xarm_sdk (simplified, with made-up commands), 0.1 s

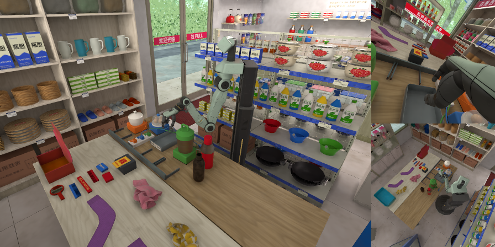R 519 211 193, 18 20 -96, 87 43 25, 27, tips 20 24 148, 20 88 150, 8 52 89, -13 48 80. Base. Camera 180 1627 1043, 11 -86 -49, -99 -12 -1
arm.set_servo_cartesian([519.1, 210.6, 192.6, 165.3, -5.5, 118.0])
arm.set_gripper_position(198)
arm.move_thumb(19.5, 24.2, 148.3)
arm.move_index(19.6, 88.1, 149.7)
arm.move_middle(7.8, 52.1, 89.3)
arm.move_ring(-13.2, 48.2, 79.7)
base.move(0.0, 0.0, 0.0)

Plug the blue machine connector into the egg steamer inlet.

arm.set_servo_cartesian([519.1, 210.6, 192.7, 165.3, -5.4, 118.0])
arm.set_gripper_position(197)
arm.move_thumb(19.3, 24.0, 148.4)
arm.move_index(19.4, 87.5, 149.7)
arm.move_middle(7.4, 52.6, 89.5)
arm.move_ring(-13.2, 48.1, 80.2)
base.move(-50.7, 0.0, 0.0)
